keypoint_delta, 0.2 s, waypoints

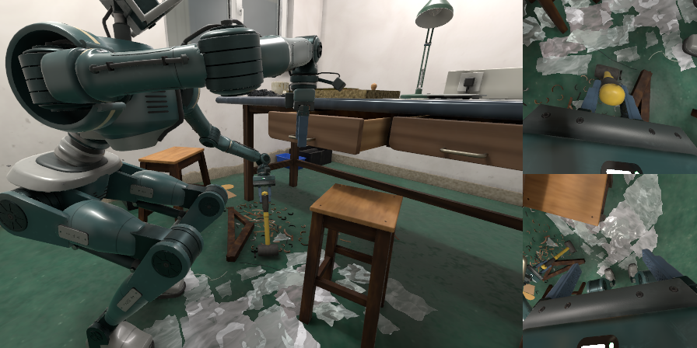R 105 106 647, 0 100 0, -10 0 -100, 110. L 24 497 1125, 6 84 -53, -100 7 0, 33. Camera 768, 0 31 95, 100 -1 0

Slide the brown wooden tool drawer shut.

R500500500 L507499499536497498470502499
